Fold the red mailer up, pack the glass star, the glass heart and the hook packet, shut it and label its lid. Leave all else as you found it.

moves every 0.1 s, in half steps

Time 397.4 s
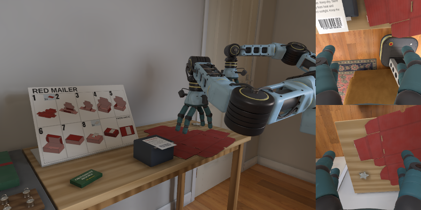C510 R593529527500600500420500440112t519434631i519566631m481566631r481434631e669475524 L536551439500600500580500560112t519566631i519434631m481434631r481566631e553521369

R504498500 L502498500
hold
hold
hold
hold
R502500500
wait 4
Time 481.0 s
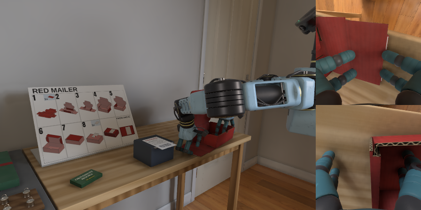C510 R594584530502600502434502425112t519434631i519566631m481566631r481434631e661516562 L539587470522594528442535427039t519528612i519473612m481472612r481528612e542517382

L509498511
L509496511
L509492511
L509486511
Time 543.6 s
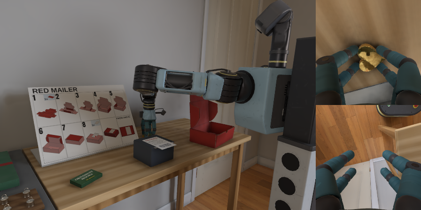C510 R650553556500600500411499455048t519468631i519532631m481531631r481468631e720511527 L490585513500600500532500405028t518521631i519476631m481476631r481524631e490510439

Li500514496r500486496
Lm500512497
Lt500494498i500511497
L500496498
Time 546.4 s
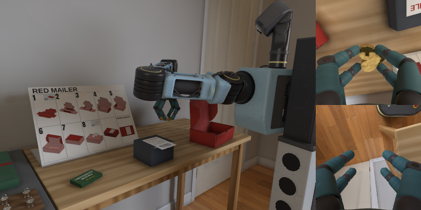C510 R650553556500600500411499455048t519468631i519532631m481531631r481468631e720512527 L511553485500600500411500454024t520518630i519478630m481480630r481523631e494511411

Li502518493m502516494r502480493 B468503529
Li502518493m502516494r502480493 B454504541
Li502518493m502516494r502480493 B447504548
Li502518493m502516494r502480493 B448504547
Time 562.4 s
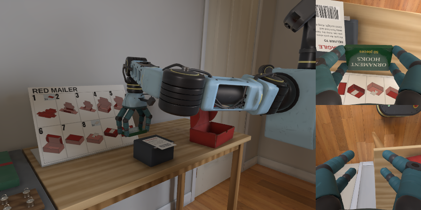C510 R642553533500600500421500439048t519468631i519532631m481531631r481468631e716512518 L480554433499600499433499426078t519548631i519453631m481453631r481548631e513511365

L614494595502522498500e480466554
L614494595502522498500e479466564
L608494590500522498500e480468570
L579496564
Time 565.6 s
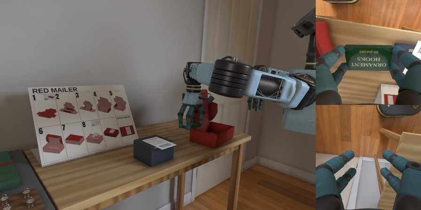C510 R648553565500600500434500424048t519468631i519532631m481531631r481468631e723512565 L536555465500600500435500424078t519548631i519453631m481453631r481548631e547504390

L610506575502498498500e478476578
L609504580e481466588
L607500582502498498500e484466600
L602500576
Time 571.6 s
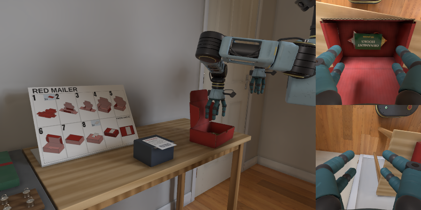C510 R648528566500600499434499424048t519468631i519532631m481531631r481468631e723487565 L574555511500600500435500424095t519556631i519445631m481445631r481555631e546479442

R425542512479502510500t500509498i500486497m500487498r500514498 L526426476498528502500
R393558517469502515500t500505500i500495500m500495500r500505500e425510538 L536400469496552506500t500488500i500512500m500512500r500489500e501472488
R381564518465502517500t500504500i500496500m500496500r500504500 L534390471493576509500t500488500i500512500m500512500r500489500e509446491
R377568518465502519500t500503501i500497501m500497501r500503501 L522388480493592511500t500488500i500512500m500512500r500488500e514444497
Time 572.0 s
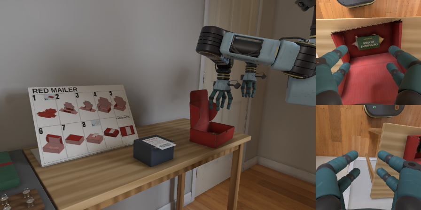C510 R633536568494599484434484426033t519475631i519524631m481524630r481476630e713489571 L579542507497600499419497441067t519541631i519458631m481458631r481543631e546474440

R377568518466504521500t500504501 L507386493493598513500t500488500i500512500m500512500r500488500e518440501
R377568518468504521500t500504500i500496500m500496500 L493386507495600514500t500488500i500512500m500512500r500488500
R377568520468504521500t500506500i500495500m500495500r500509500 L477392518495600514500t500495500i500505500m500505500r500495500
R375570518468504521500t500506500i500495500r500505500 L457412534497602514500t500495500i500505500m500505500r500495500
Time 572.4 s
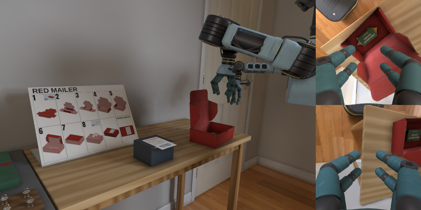C510 R613547571485592465436464433024t519480631i519520631m481520631r481480631e697493575 L578524508489599500401489493041t519527631i519470631m481471631r481530631e548466440

R375570516468504521500m500496500r500505500 L438438547499602514500t500495500i500505500m500505500r500494500e504492504
R376570508468504523500t500505500i500496500m500496500r500505500 L422470558503602514500i500505500m500505500e498506504
R377570496470504522500t500505500i500495500m500496500 L415492565505596514500t500495500i500505500m500506500r500494500
R381568471475504518500t500505500m500496500r500505500 L408504574507572511500t500495500i500506500m500506500r500494500
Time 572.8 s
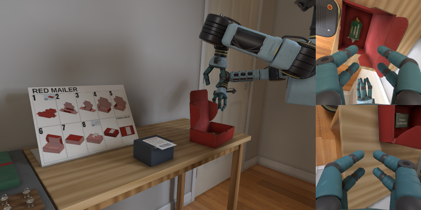C510 R595557573476583450439447441015t519485631i519516631m481516631r481485631e678502574 L569516515485599507410484541033t519523631i519474631m481475631r481525631e548466440

R387566447483504513500t500505500i500496500m500496500r500505500 L406510574505544508500t500495500i500505500m500506500r500494500
R396560424t500505500i500495500m500496500r500505500 L428508556t500495500i500506500m500506500r500494500
R404554409t500505500m500496500r500505500e417530461 Lt500495500i500506500m500506500r500494500
R411548397t500505500i500495500m500496500r500505500 Lt500495500i500506500m500506500r500494500
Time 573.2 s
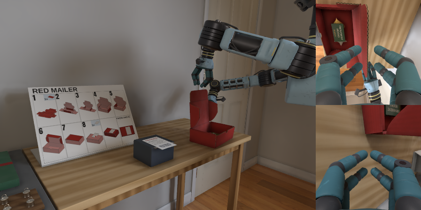C510 R575569563470575441442437448002t519492631i519510631m481511631r481491631e661510567 L555518527485598512424480562019t519517631i519481631m481482631r481518631e549469445

R421542392i500495500m500496500r500505500 Lt500495500i500505500m500506500r500494500
R444536400i500495500m500496500r500503500 Lt500495500i500506500m500506500r500494500
R467530418500500502500t500502499i500498499m500498499r500502499 L500500498t500495500i500505500m500506500r500494500
R489518443t500509496i500488494m500489495r500511494 Lt500495500i500506500m500506500r500494500
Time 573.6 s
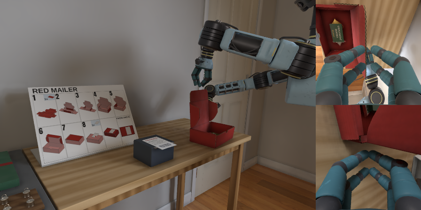C510 R564576547470576442442437448000t519494632i519508632m481509631r481494631e653513562 L554518527484598513424479562007t519511631i519487631m481489631r481512631e549469445

R501508464t500516491i500478487m500478488r500522487 Lt500495500i500506500m500506500r500494500
R504502480t500523486i500468478m500469479r500531478 Lt500495500i500506500m500506500r500494500
Ri500468478m500469479r500531478 Li500505500
Lt500494497i500509496m500510496r500490496
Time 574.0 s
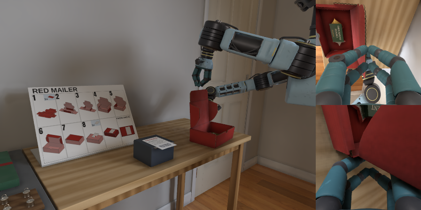C510 R564577542469575442443437448000t519497630i519507631m481506630r481497630e654514562 L554518527484598513424479562000t519506632i519492632m481493632r481507632e549469444

Ri500468478 Lt500488494i500518491m500518490r500481490
Lt500484492i500523487m500524486r500476486
Lt500477486i500533477m500534476r500466476
Lm500533476r500467476
Lt500481488i500530480m500530480r500470479
L502498500
Lt500480488i500531478m500531478r500468478
Lt500479487i500533477m500532477r500467476
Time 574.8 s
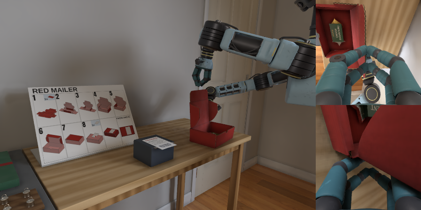C510 R564577542469575442443437448000t519497630i519506631m481506630r481497630e654514562 L554518527484598513424479562000t519503630i519494631m481495631r481505631e549469445

hold
Lt500480488i500532478r500468477
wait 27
L504514498
L504528496
L504536496e496510498
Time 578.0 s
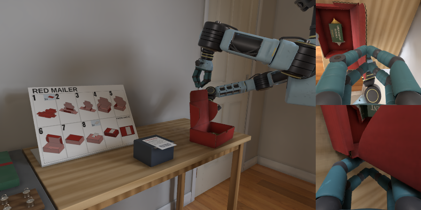C510 R564577542469575442443437448000t519497630i519506631m481506630r481497630e654514562 L554520527484598513424479562000t519503630i519494631m481495631r481505631e549470445

R502498498 L507530493
L522518480502500504500
L539510467506500506500
L552512454507500507500i500531479m500531479r500469478
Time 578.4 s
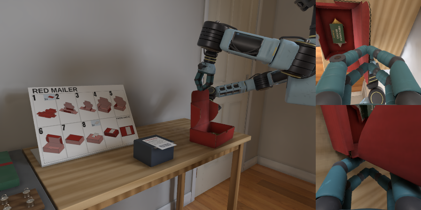C510 R564577542469575442443437448000t519497630i519506631m481506630r481497630e654514562 L557523525482597514425477562000t519503630i519494631m481495631r481505631e548470443

L560524449509500509500t500483491i500527483m500527483r500473483
L566540445507500509500t500484491m500526483
L568556442509500511500t500483490i500528482m500527482r500472482e492504479
L564576447509500511500t500482490i500529481m500529481r500471481
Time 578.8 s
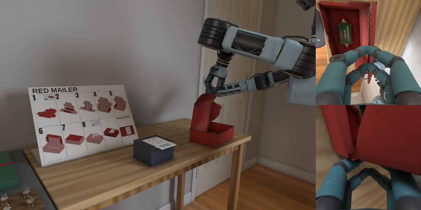C510 R565577542469575442443437448000t519497630i519506631m481506630r481497630e654514562 L569527515475594521427467560000t519503630i519493631m481495631r481505631e546470438

L553586456509500511500t500482489i500530480m500530480r500470480
L541580465509502509500t500484491i500527483m500526483r500474483
L532570471507502507500t500488494i500521488m500521488r500479488
L521550482t500490496i500517491m500517491r500483491
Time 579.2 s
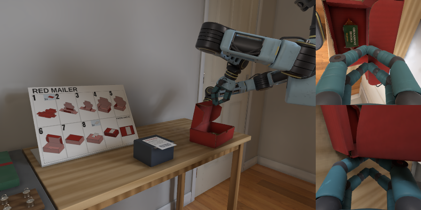C510 R564577542469575442443437448000t519497630i519506631m481506630r481497630e654514562 L575540510469592526429460558000t519504630i519493631m481495631r481505631e545473437

L511524491t500489495i500519490m500518490r500481490
L500472500493500493500t500488494m500519489
L493426507485500483500t500489494i500518490m500518490r500481490
L477392518478498476500t500488494i500519490m500519490r500480489
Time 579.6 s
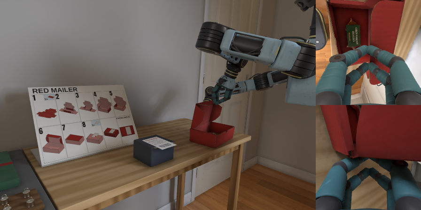C510 R564577542469575442443437448000t519497630i519506631m481506630r481497630e654514562 L575537510472593523428464559000t519504631i519493631m481495631r481506632e545472437

L468388527476494470500m500519489
L464414523484466473500t500496496i500511493m500510493r500489493e513472513
L465450515493432483500t500500499i500504497m500503497r500496497
L468478505499406490500t500517501i500485500m500484500r500516500
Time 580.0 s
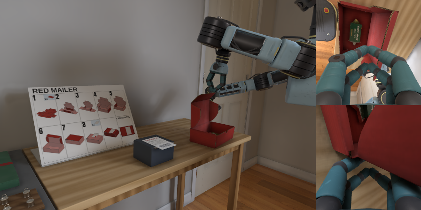C510 R564577542469575442443437448000t519497630i519506631m481506630r481497630e654514562 L569523513484598509412481544000t519506630i519493631m481494631r481506631e547468438

L470488498500392496500t500507501i500493500m500492500r500507500
L472492498502390496500t500517501i500484501m500483501r500517501e512488519
L472494498500390496500t500504500i500495500m500495500r500505500
L470494498500390496500t500515500i500485500m500485500r500515500
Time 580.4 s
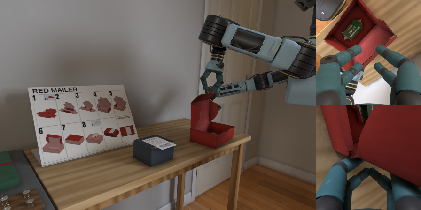C510 R564577542469575442443437448000t519497630i519506631m481506630r481497630e654514562 L564521513484599499402484485023t519520631i519481631m481480631r481519631e548466441

L470494498500390498500t500522500i500477500m500477500r500523500
L470492496502388498500t500533500i500467500m500467500r500533500e507494511
L472494496502394498500t500537500i500461500m500461500r500539500
L480494498502424498500t500526499i500471499m500471499r500529499
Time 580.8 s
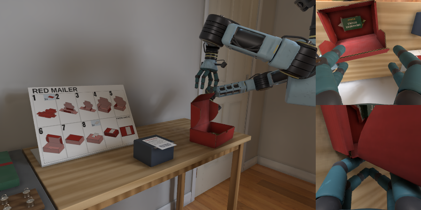C510 R564577542469575442443437448000t519497630i519506631m481506630r481497630e654514562 L559520513490599491429486431096t519557633i519446633m481446633r481554633e550465443

Lt500515498
L498500498500486500500
Lr500503499
hold
hold
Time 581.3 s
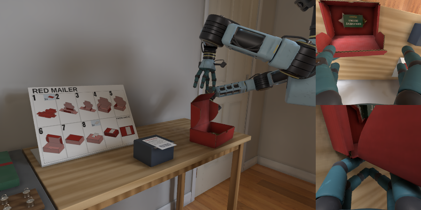C510 R564577542469575442443437448000t519497630i519506631m481506630r481497630e654514562 L558520513491599489437486424112t519566631i519435631m481435631r481565631e550465443

L504512496
L506524494
L506534494
L507534491
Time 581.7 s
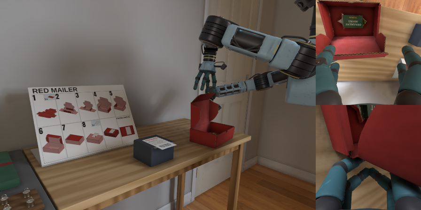C510 R564577542469575442443437448000t519497630i519506631m481506630r481497630e654514562 L559524512491599489437486424112t519566631i519435631m481435631r481566631e549467443

L517530487
L528526478
L541528467
L551534458e493502483
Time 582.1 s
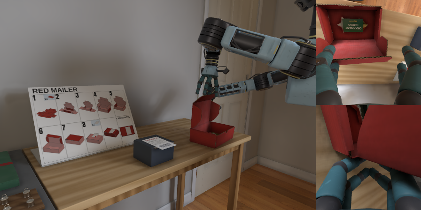C510 R564577542469575442443437448000t519497630i519506631m481506630r481497630e654514562 L562528509491599490437486424112t519566631i519435631m481434631r481566631e548468441

L556544451
L558552449
L554558451
L553560456
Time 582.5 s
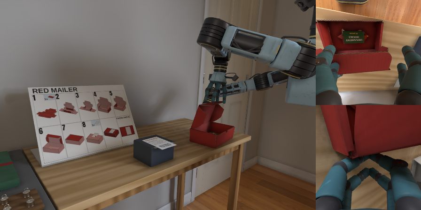C510 R564577542469575442443437448000t519497630i519506631m481506630r481497630e654514562 L571536502490599490437486424112t519566631i519435631m481434631r481566631e546469438

L547560460
L543560464
L538562469m500500501
L534566473e499522512
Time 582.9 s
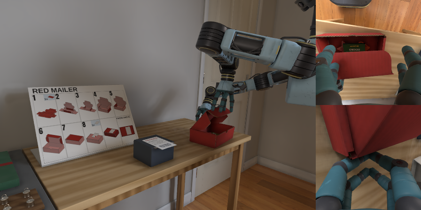C510 R564577542469575442443437448000t519497630i519506631m481506630r481497630e654514562 L578546496491599490437487424112t519566631i519435631m481433630r481566631e545473438

L524566480500500502500m500501501
L513564489504500506500m500502501
L506556496507498509500
L502546498509498513500
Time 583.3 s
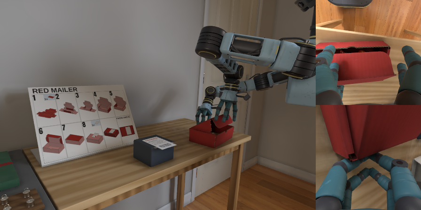C510 R564577542469575442443437448000t519497630i519506631m481506630r481497630e654514562 L582556493489599492437487424112t519566631i519435631m481433631r481566631e545477440

L502540498511498515500
L504536498511498515500m500502500
L506538496511498515500
L507536493511498513500
